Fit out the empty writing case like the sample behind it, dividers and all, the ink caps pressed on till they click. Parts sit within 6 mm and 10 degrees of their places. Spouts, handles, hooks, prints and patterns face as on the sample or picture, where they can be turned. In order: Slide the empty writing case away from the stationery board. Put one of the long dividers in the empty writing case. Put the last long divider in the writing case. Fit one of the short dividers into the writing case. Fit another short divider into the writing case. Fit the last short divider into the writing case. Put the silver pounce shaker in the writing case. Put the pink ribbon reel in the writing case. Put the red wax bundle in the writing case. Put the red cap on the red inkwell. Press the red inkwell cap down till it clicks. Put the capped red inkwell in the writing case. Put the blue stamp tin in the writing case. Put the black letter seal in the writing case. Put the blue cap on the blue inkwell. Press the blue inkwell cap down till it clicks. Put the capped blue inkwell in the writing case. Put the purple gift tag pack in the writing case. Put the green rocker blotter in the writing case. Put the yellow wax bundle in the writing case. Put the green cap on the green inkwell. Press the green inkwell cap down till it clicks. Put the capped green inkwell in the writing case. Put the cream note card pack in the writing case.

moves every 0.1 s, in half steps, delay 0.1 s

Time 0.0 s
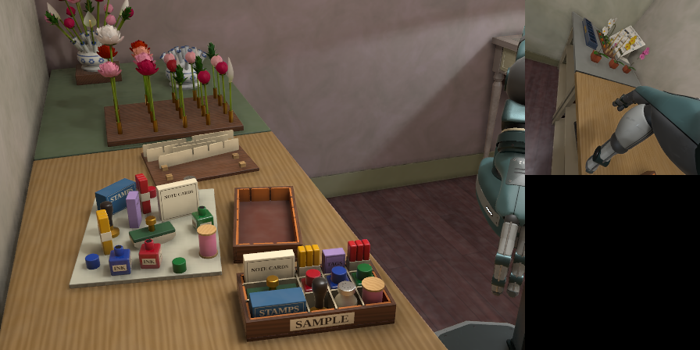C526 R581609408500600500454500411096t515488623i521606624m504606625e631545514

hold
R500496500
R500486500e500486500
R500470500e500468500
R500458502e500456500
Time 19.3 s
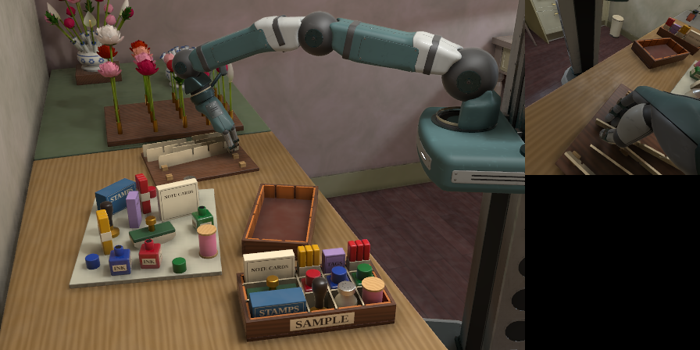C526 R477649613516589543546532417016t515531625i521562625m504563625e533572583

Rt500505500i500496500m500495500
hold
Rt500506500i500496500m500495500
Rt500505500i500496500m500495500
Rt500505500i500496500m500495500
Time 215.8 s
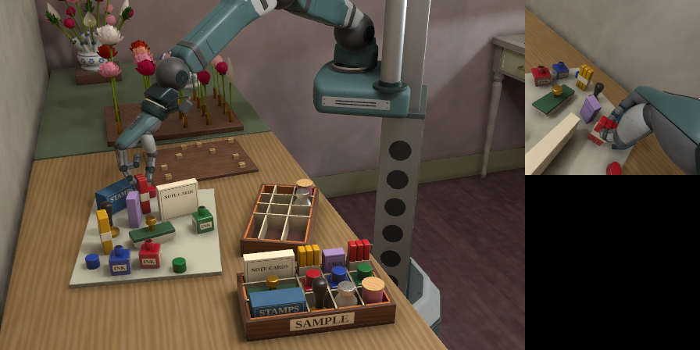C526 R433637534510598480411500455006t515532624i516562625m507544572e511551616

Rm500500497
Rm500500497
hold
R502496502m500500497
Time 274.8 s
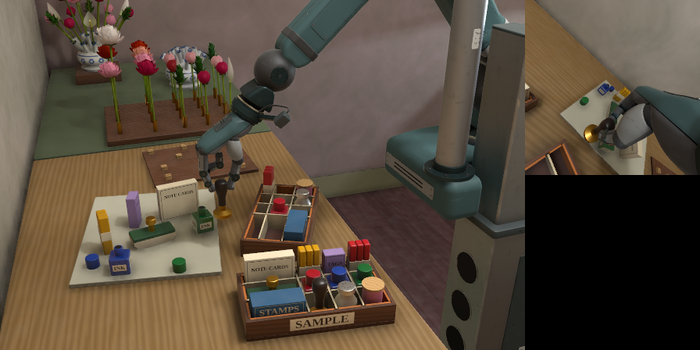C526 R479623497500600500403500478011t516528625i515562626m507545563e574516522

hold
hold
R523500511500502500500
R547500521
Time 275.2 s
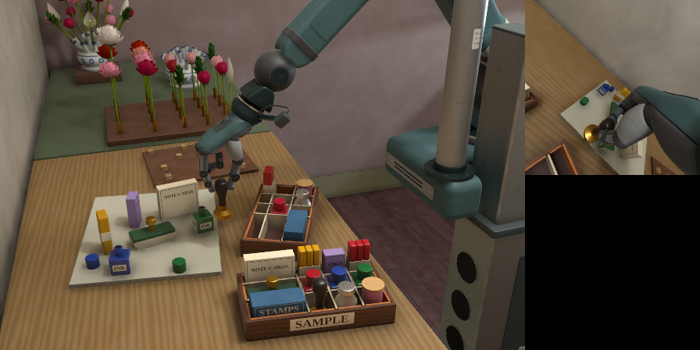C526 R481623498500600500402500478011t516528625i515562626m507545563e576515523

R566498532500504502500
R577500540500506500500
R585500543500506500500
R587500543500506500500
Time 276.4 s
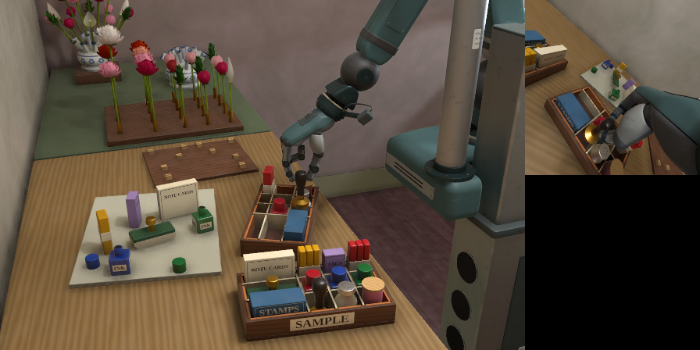C526 R518629516498600499401498489011t516528625i515562626m507545563e599506530

hold
hold
R498500500
R498504500500500498500
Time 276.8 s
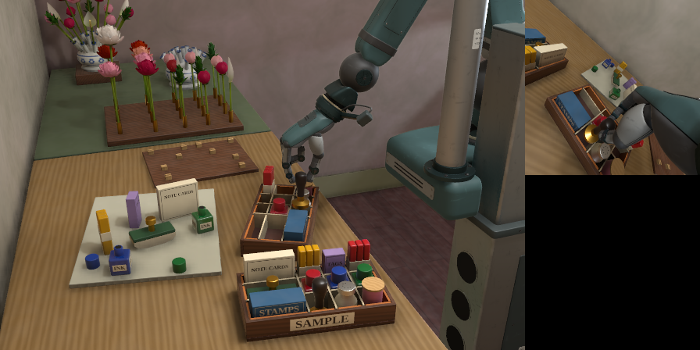C526 R518629516499600499401499489011t516528625i515562626m507545563e599506530

R496508499501500496500
R498510500
R500510500
R502510500
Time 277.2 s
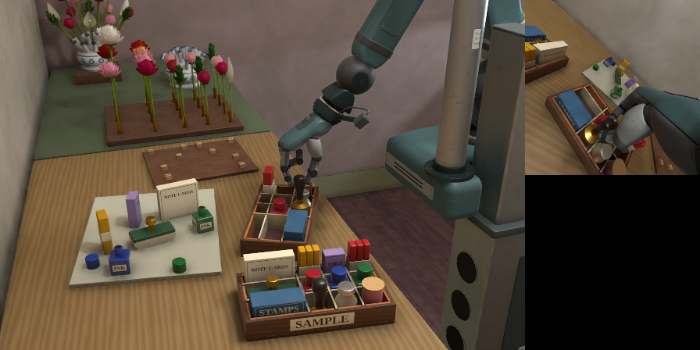C526 R518631516500600500401500489011t516528625i515562626m507545563e596506529

R500510500
R500510500
R500510500
R500510500
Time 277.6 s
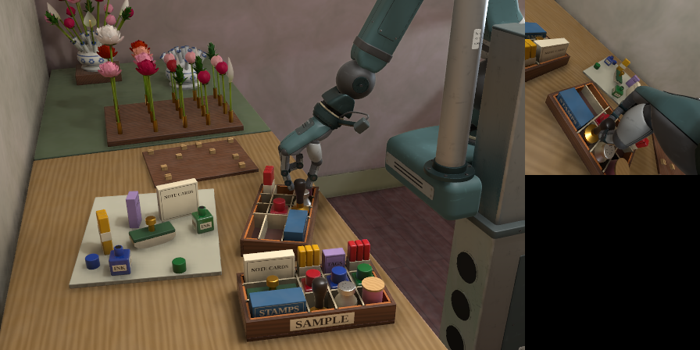C526 R518634516500600500401500489011t516528625i515562626m507545563e594507529

R500510500
R500510500
R500512500
R500512500t499510497i502488496
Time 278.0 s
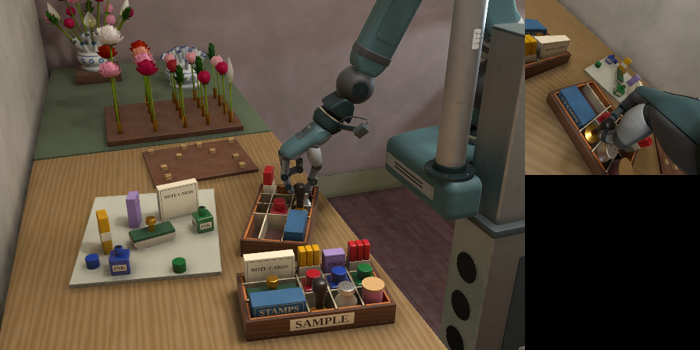C526 R518636516500600500401500489011t516528625i515562626m507545563e591508529

R500510500
R502510500
R502510500
R500510500
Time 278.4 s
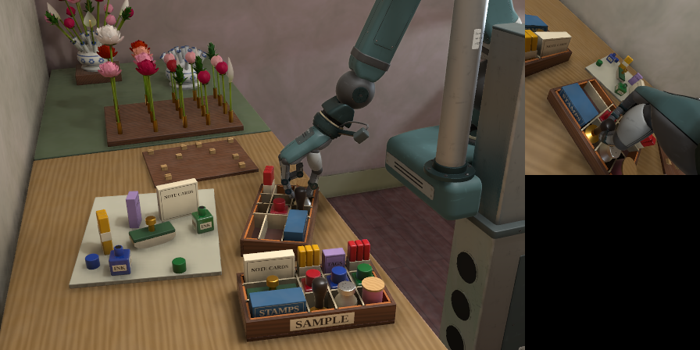C526 R518638516500600500401500489011t515527624i515561625m507545563e589509528

R500510500
R500512500
R500510500
R500506500
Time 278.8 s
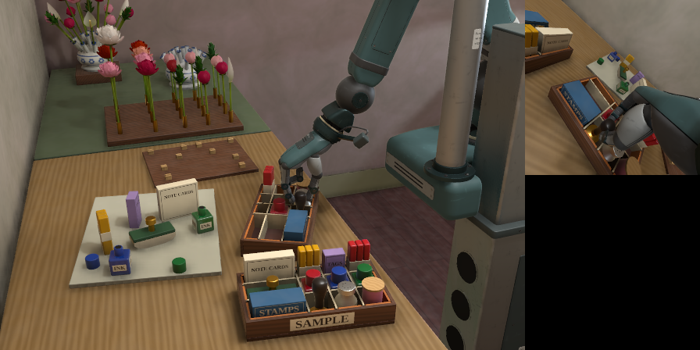C526 R518641516500600500401500489011t514527624i515561625m507545563e586510528

hold
hold
Rt501506499i501495499
Rt500499500i500499500
Rt500498500i500502500
Rt500497500i500503500
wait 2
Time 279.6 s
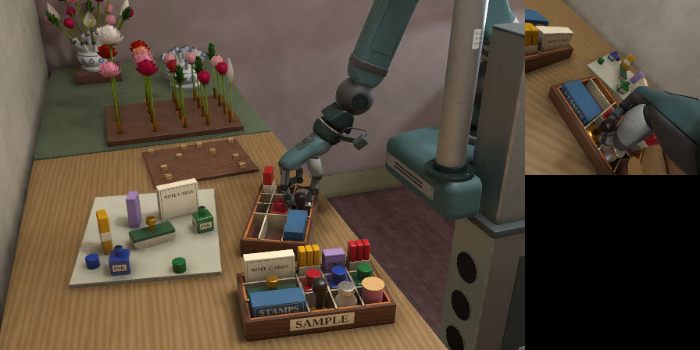C526 R518641516500600500401500489015t514525624i515564626m507545563e586510528

R498484500t501495500i500508500m500498503
R496456499t501496500m500500506
R475450490504494501500m499500506
R437466476508484503500m499500506
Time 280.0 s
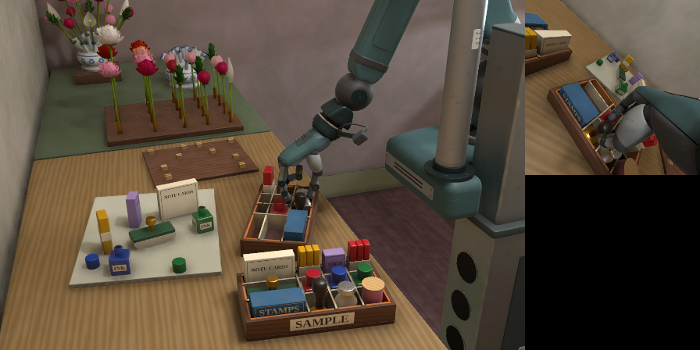C526 R517635516500600500401500488022t515521624i515572626m507544567e591508528

R406488464510480503500m500499505
R395500460511478506500m500500502
R395502460511478506500m500500502
R395504458511478506500m500500502
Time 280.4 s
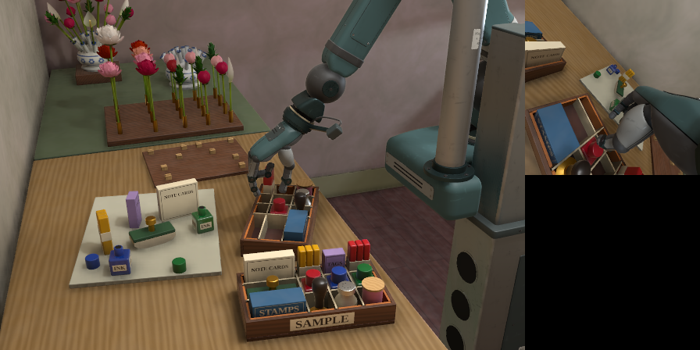C526 R497633509497600508404499473023t515520624i515573626m506544572e579513525

R395506458511480508500
R395504458511480508500
R397504458511480508500
R395504458511482508500
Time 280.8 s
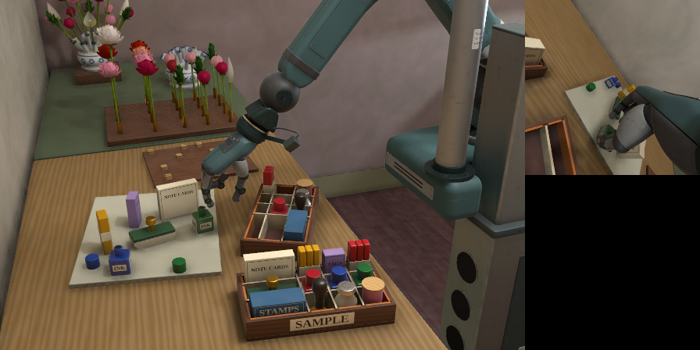C526 R474634501491598515409498459023t515520624i515573626m506544574e565523521

R395504458511482508500
R395504460511482508500
R395506460511482510500
R395506458511482510500
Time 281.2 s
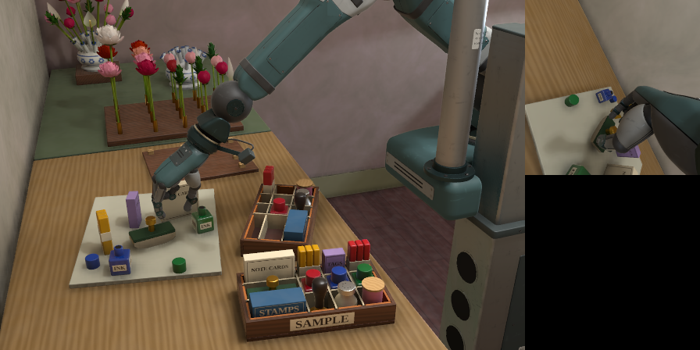C526 R451635492485596522416499446023t515520624i515573626m506544574e552537516

R395504458511484508500
R395504460511484508500
R404510463511484510500
R418520467509486509500
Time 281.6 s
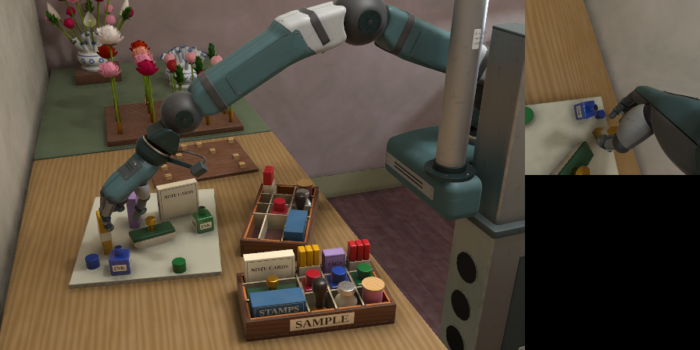C526 R428636484477594527423500436023t515520624i515573626m506544574e540559512

R443528477507490507500
R473538490
R492534497502498502500
R500518500
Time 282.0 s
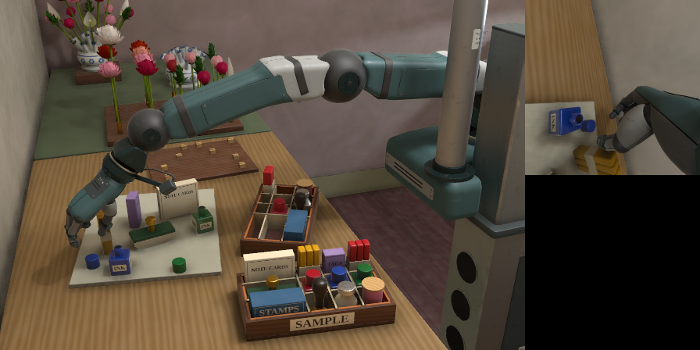C526 R418642481473592530427501432023t515520624i515573626m506544574e535578510

hold
hold
R500514500
R498530500
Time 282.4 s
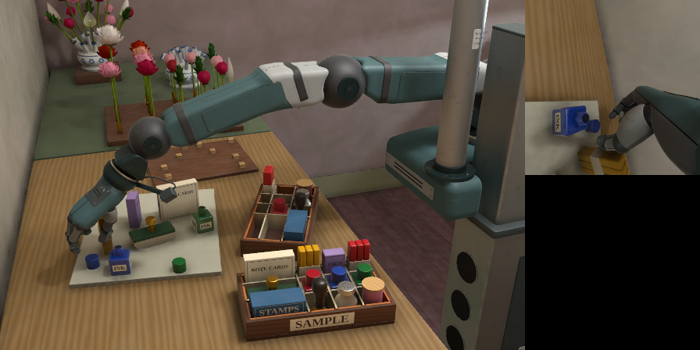C526 R418644481472591530427500431023t515520624i515573626m506544574e535579510

R498534500
R498528500
R500522500
R500518500
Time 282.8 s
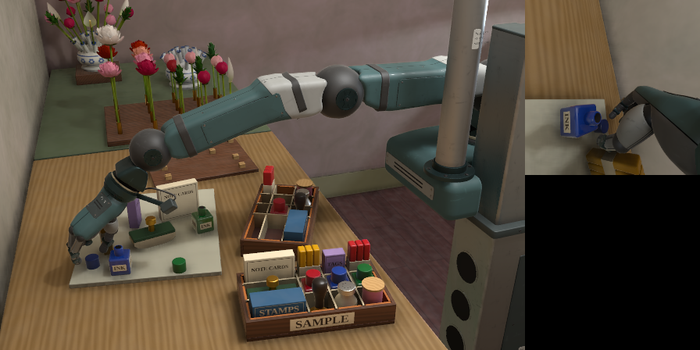C526 R418650481472591530427500431023t515520624i515573626m506544574e535584510

hold
R500502500
Rt500505500i500494500
hold
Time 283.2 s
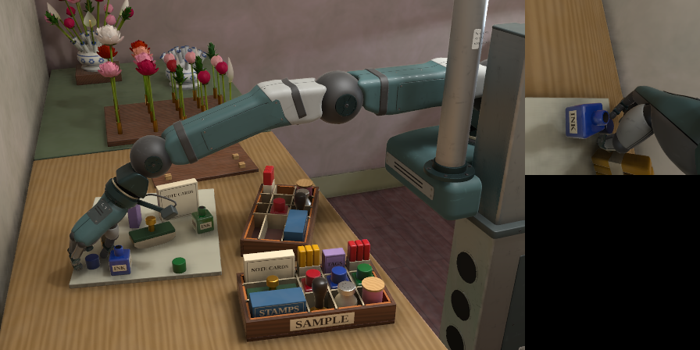C526 R418652481472591530427500431023t515520624i515573626m506544574e535586510

Rt500505500i500494500
Rt500504500i500494500
Rt500504500i500494500
Rt500504500i500494500
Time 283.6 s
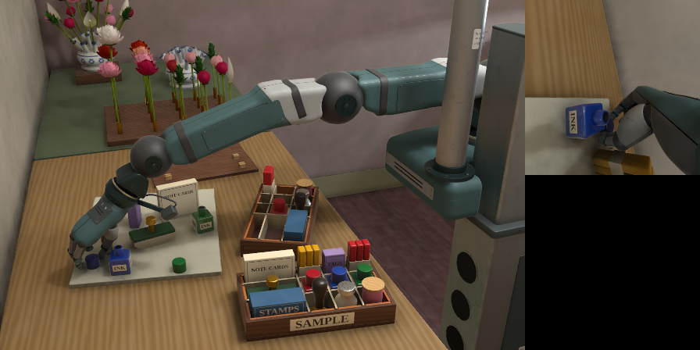C526 R418652481472591530427500431013t515526624i516565626m506544574e535586510

Rt500501500i500497499
Rt500505499i501493498m500500499
Rt500509497i501490496m500500497
Rt501511497i502490497
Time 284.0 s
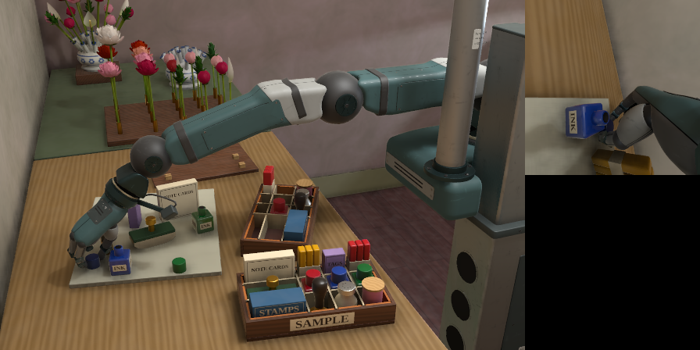C526 R418652481472591530427500431012t515527625i516563626m506544574e535586510

Rt501512497i502489497m500500497
Rm500500497
Ri501489497m500500497
Rm500500497
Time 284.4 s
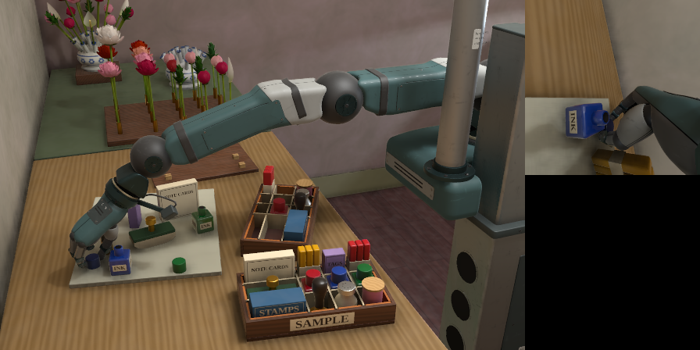C526 R418652481472591530427500431011t515528624i516562626m507544570e535586510

hold
R500496500m500500497
R502474498
R507452497
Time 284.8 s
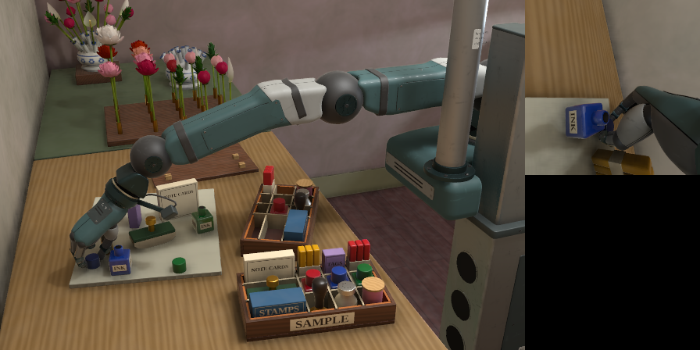C526 R418652481472591530427500431011t515528624i515562626m507544566e535584510

R527438492500498500500m500500497
R550440487500496500500
R561448485500496500500
R559464487500496500500
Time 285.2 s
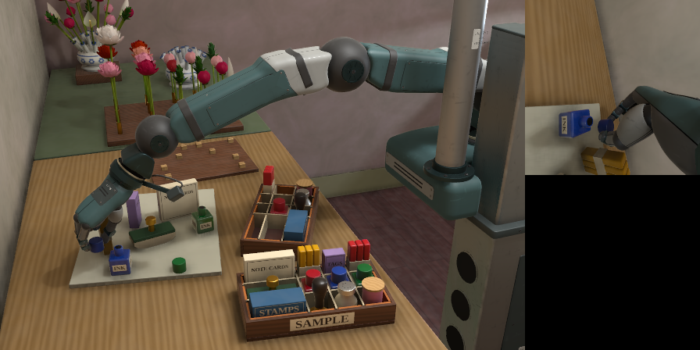C526 R425639478471591529429500430011t515528624i515562626m507544563e540560509

R542486490500496498500
R526502492
R511506496
hold
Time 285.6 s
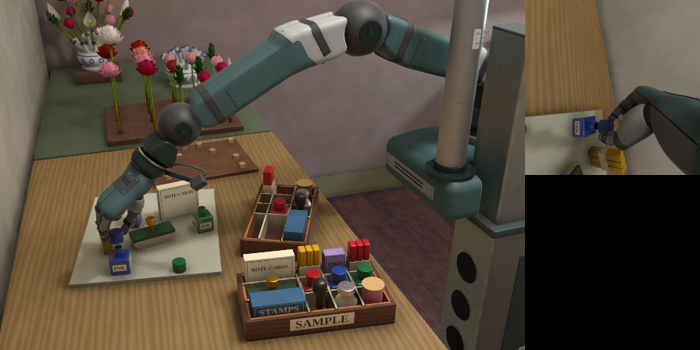C526 R433637476471591528430500428011t515528624i515562626m507544563e543553509

hold
hold
R500504500
R500508500
R500510500502498500500
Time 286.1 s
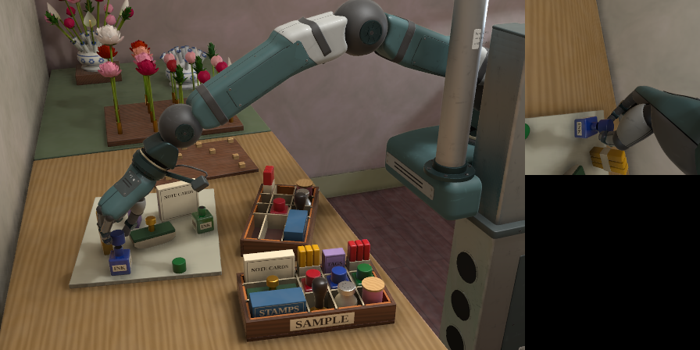C526 R433637476471591528430500428011t515528624i515562626m507544563e543554509

R500510500
R500508500
R500508500
R500510500
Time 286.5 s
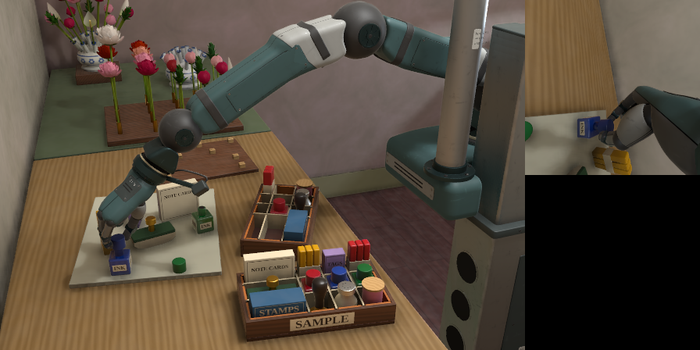C526 R432639476471591529431501428011t515528624i515562626m507544563e543555508

R500510500
R502510500
R502510500
R500510500
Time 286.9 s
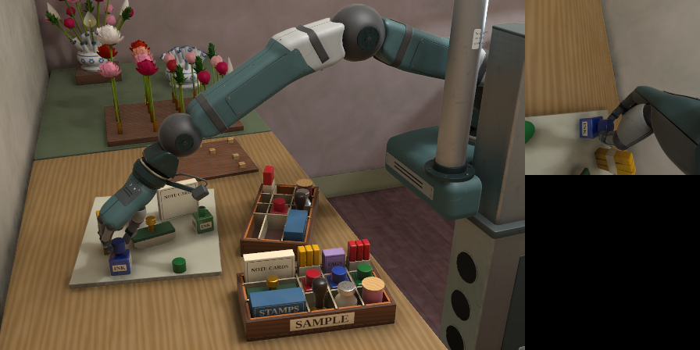C526 R433642476471591529431501428011t515528624i515562626m507544563e542556508

R500508500
hold
R502502500
hold
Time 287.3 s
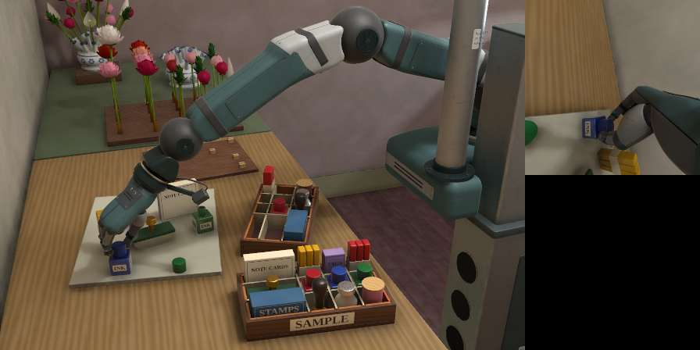C526 R432643476471591529431501428011t515528624i515563626m507544563e542557508

hold
Rt500508498i501492498m500501500
Rt500503499i500497499
Rt500499500i500501500m500499500
Rt501497500i500503500m500499500
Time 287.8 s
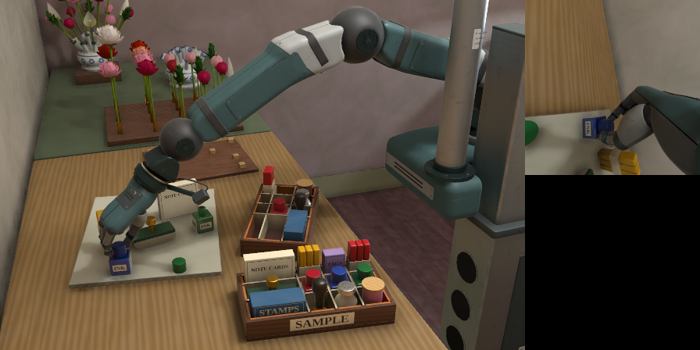C526 R433643476471591529431501428012t515527624i515564626m507545563e542557508

Rt501495500i500505500
Rt500494500i500507499m500501504
Rt500498500m500500506
Ri500503500m500500506
